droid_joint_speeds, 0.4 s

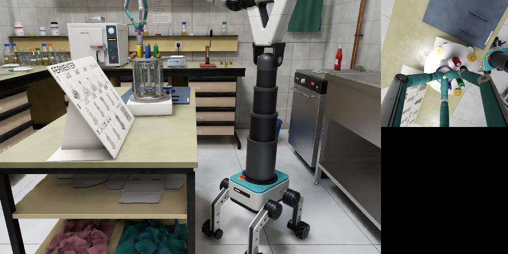R joints 111 53 -100 82 -78 100 75, 552 -296 1197, -2 -1 -100, -69 72 1, 2, tips 0 -8 199, 7 3 199, -6 3 199. Torso joints 457. Base. Camera 1223 870 1157, -61 -74 -30, -77 64 0

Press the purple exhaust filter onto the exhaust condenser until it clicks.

[-0.05, 0.02, -0.01, 0.03, -0.02, -0.06, 0.01, 0.88, 0.000, 0.006, -0.004, -0.007, -0.004, -0.005, 0.007, -0.004, -0.005, 0.000, 0.000, 0.000, 0.000]
